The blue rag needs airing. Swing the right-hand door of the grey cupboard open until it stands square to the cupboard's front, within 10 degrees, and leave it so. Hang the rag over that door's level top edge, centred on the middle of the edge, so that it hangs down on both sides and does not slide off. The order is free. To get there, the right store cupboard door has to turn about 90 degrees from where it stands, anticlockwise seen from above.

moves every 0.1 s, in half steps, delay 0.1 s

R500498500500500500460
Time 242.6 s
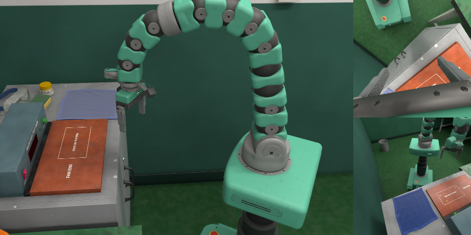C534 R468673505500600501457500410110e520575501

R504514509499500502460
R508540525501498504460
R509564542502498507463
R511578551504498509500
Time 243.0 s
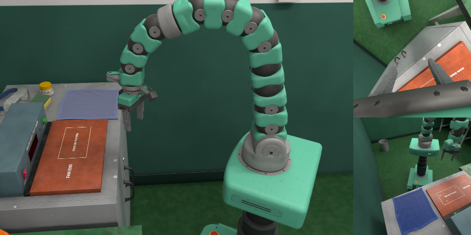C534 R469679509498600501458500409057e520577503

R511584555505496512500
R511584555505496512500
R511586555505496512500
R511584555505496512500
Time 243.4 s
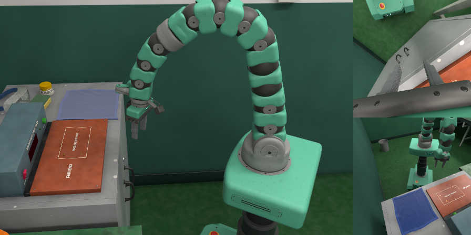C534 R471695519492600503460499408050e517585511

R511584555505496512500
R510586553505498512500
R510590553505498512500
R508588552504496514500
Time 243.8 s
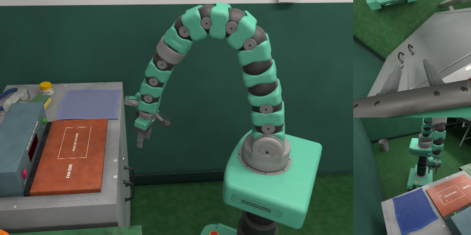C534 R473717532483598505462499407050e512596521

R509588550503496513500
R509590548503498511500
R505590547506496514500
R504590545509494521500
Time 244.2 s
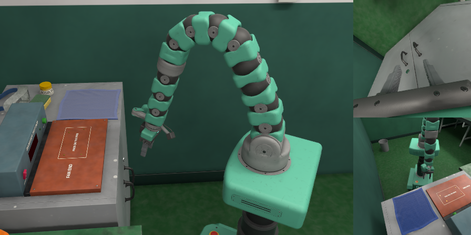C534 R475734541477597506465497406050e505611533

R500590544509492526500
R501592542511492528500
R497590541512492532500
R497590539512490532500
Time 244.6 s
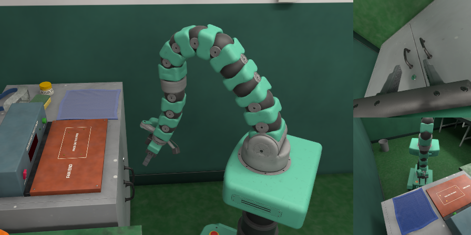C534 R475757551458590510471498404050e500633545

R499588533510490532500
R498584529508492529500
R497580526509492527500
R497578524511492528500
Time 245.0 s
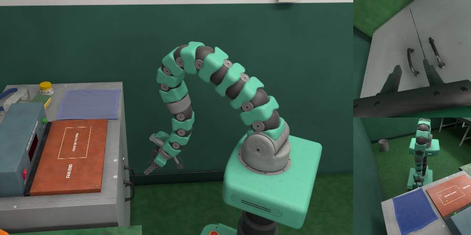C534 R474775558440579512478498402050e498661555

R497564518508492523500
R500534508504496514500
hold
R500498500
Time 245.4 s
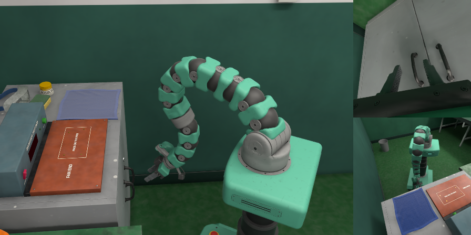C534 R473787561429570512483500402050e500683561

hold
hold
hold
R500494500
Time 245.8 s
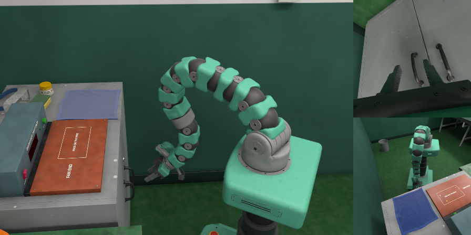C534 R473787561429570513483500402050e500684561

hold
hold
hold
R478504504
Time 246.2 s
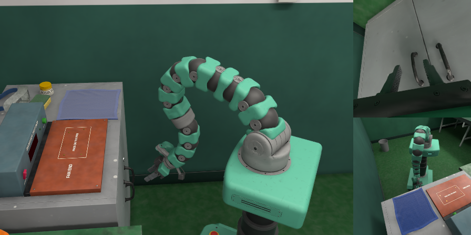C534 R473786561429569513483500402050e500683561

R456512508
R442516513
R440516512
R445516511
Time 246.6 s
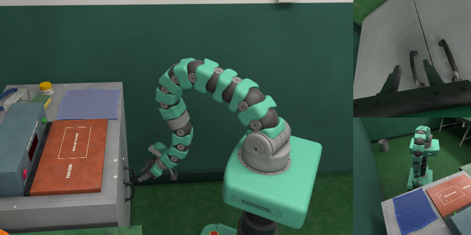C534 R465789563429569512483500402050e497684561

R454514508500498500460
R474506505500498500460
R489502501500500500460
R496498501500502500467
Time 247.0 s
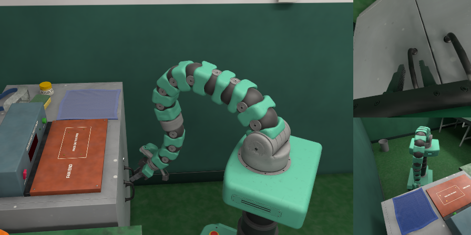C534 R455792565429569512483500401018e493686561

R499498498500500500500
hold
hold
hold
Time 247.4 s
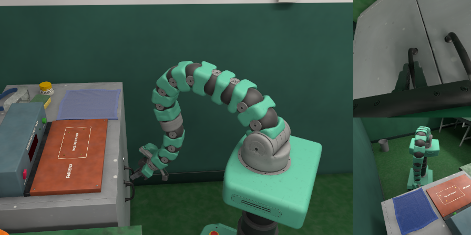C534 R455792565429570513483501401012e493686560

hold
R516498502498494501500
R533498507498490501500
R556498516498486499500
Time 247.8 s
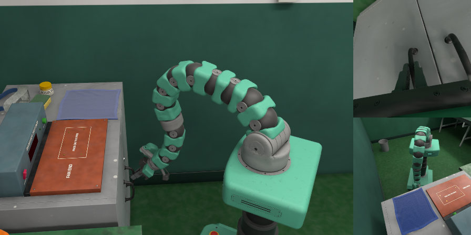C534 R457792565429569511486501401012e494686561

R569498521498482499500
R581500531498480499500
R585498536498480499500e596504602
R587498545498480499500e610498612
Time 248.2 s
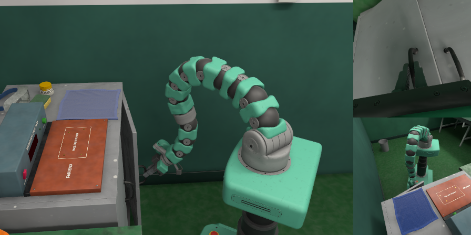C534 R469792569427569502499501400012e506687574

R587498552498482499500e613500600
R586498562498484499500
R583498567498484499500
R579498574498486501500
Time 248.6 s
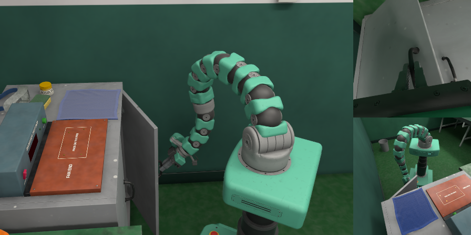C534 R489792581428569489516501401012e529687595

R573498581498490501500
R567498587498492501500
R561498592498494501500
R553496598498498506500
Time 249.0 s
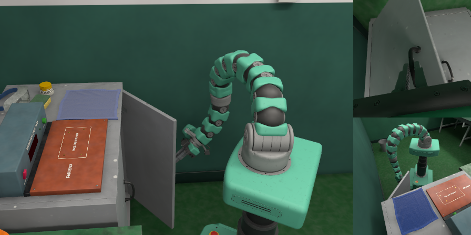C534 R505792597429567480527500404012e553687610

R545496600498500508510
R535494603498502508507
R528494606495504509500
R528494606495504509500
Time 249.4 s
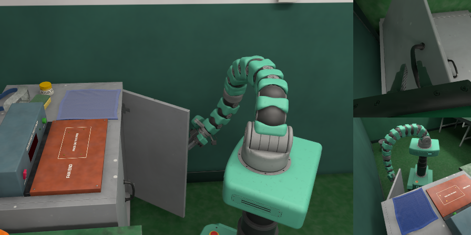C534 R514792618426563478529500404023e573690620

R526496607497506510500
R518494605499506510500
R512496603497508510500
R504496597498508508500
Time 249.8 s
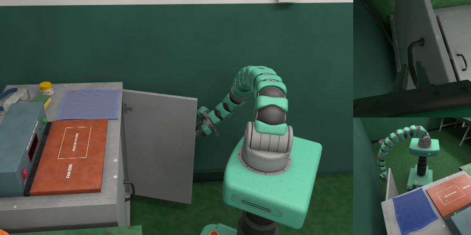C534 R519791640421557478527500404020e584699626

R499498585501510504500
R496498567501510502500
R492498550501508502500
R495496532
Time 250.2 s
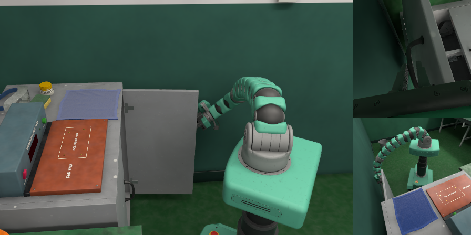C534 R518791657419555482521499402020e585709629

R497498512
hold
hold
R524486503501502498507
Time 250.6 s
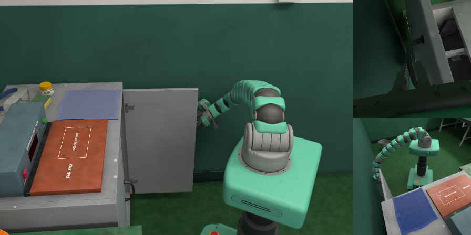C534 R518791660418555483520500402020e584712629

R550472506500504494500
R576458511501504488500
R585450507502502486500e550414508
R580440489501502488500e553404503
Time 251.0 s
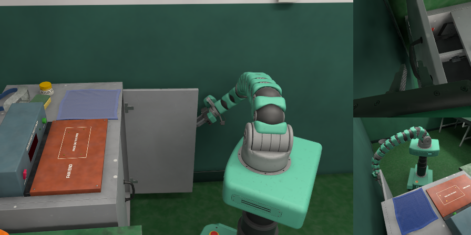C534 R529785661421560486517500401027e589703630

R567434469501502488500
R536436448501502488500
R511436430501502490500
R496438420499502489500
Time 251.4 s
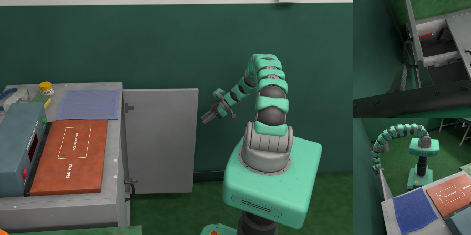C534 R541773653426566490514501401027e597680629

R493438413499500487500
R488438416499500487500
R478434417499502487500
R466430422499502487524
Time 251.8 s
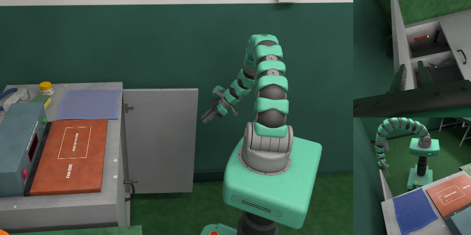C534 R539760636431572493512501401027e591658621

R452428426498500491500
R441430436498500493500e368424436
R431430443
R418430446
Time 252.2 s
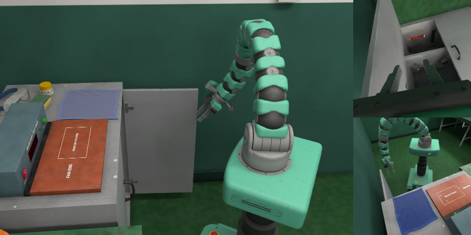C534 R530747623436576493510500401051e578639611

R410428450
R413432463
R413436463
R412436465499500504500
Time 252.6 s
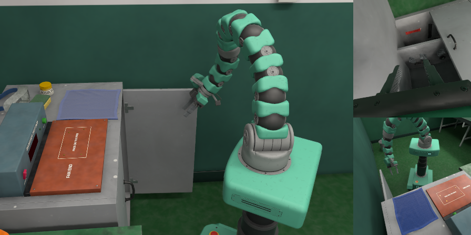C534 R512733613437577494510500400051e554626597

R414436465
R414436465
R414436465
R414440465
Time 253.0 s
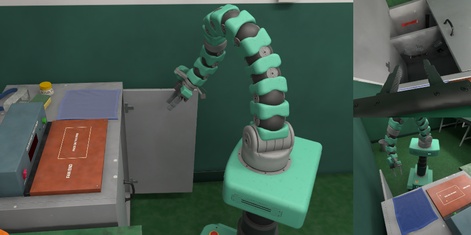C534 R493719606436576494510500400051e540616584

R412446465499502502500
R410448464
R409452462
R407456461
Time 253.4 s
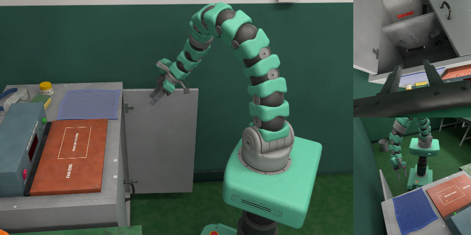C534 R474708598435576494509500400051e528608571

R405462461
R403466460
R403470460
R403476460499502502500
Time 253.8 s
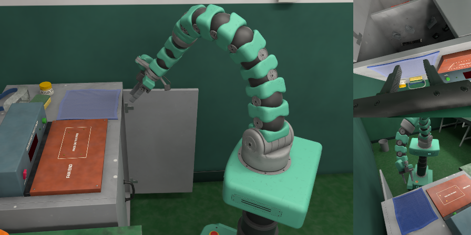C534 R456702591436576494509500400051e516605559

R401480460
R401486460501502502500
R403488462
R410490464
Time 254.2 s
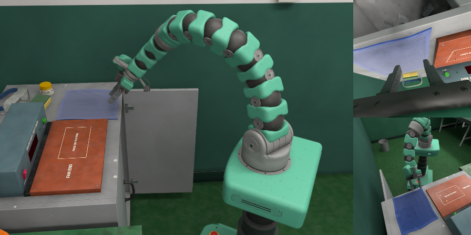C534 R432698581435576495508500400051e506607550

R431494472
R455494483
R481496495
hold
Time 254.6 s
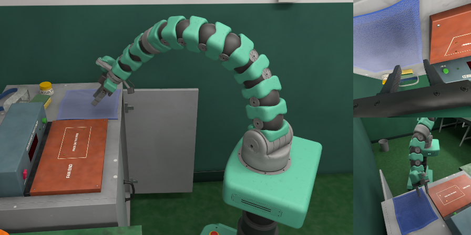C534 R419697575435576495508500400051e498610546

hold
hold
hold
hold
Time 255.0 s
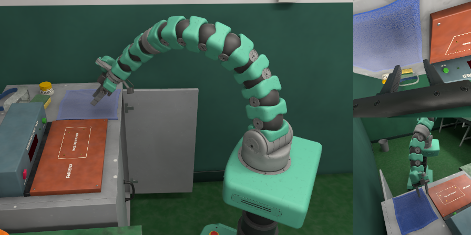C534 R419697576435576495508500400051e498610546

R502498501
hold
hold
hold
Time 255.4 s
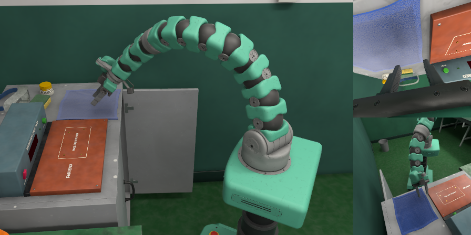C534 R419697576435576495508500400051e498611546

R486514498
R470532496
R464540496
R472538496
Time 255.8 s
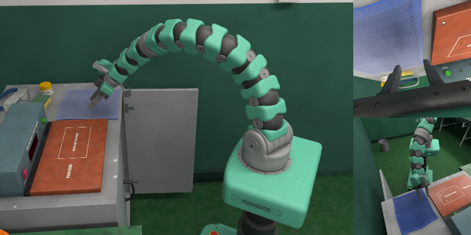C534 R415702575435576495508500400051e496614547

R482538499
R487530501
R494526500
R498526499499500502460
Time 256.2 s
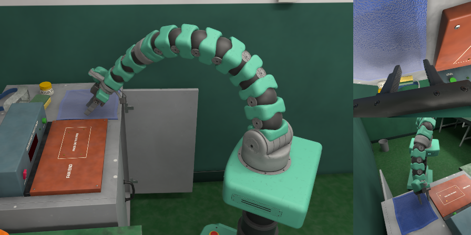C534 R411709575435576495508500400051e492621550

R501516498500500500460
R501506498500502500460
R501498498500500500490
R500498500500500500495
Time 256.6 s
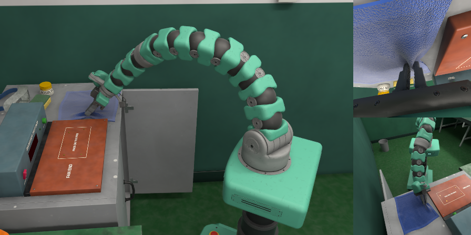C534 R411713575434575495507500400012e491623551

R500498500500500500494
R501498498500500500494
R502498501500500500495
hold
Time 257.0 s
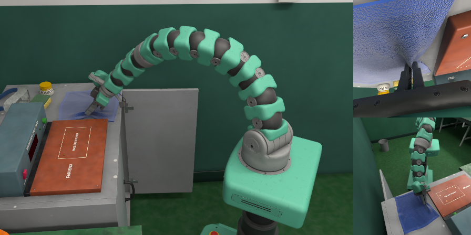C534 R411713575434575495508500400005e491623551

hold
hold
R501498498500500500490
hold
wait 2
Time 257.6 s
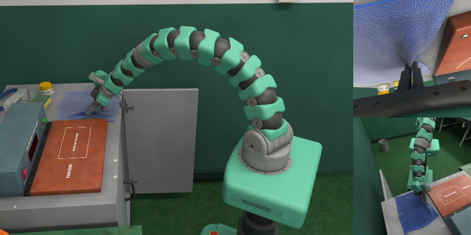C534 R411713575434575495507500400005e491623551

R504474507500502500500
R508448517500504500500
R511420526500506500500
R514406533500508500500
R520398541499510502500
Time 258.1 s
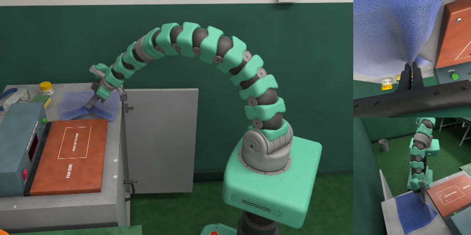C534 R412704578434575497505500400005e493617550

R526402547501510502500
R533410553499510502500
R540414557499510502500
R546420565499510502500
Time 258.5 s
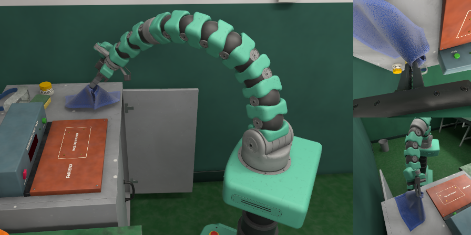C534 R417684588434575502498500400005e501605551

R551430568500510500500
R556440574500510500500
R560446573499508502500
R563452578499508502500
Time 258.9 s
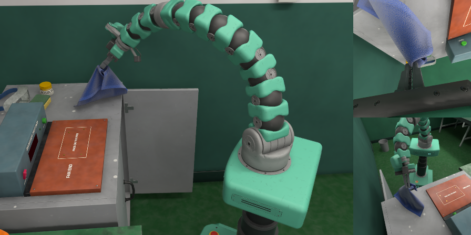C534 R428669602434574506491500400005e510597557

R565460579500510500500
R567468579502508501500
R571474578502506501500
R573482579500504500500
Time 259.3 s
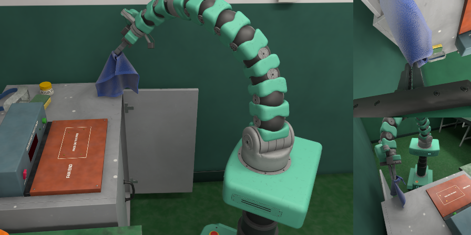C534 R441660619433574510485500401005e521592567

R573486579
R575492579
R573496579
R573502579
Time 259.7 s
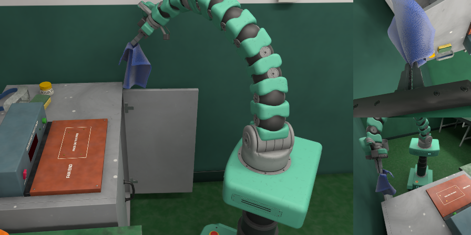C534 R457658636434574511483500401005e532592579

R576504577
R574502575
R573504574
R563506565
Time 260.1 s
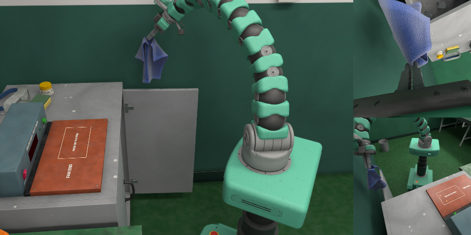C534 R471658651434574511484500401005e544596593

R550500551
R528500527
R510500509
hold
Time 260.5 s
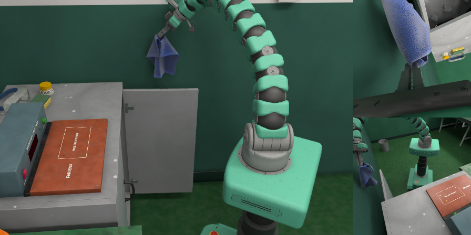C534 R483660664433574511484499401005e552600602

hold
hold
hold
R500524500
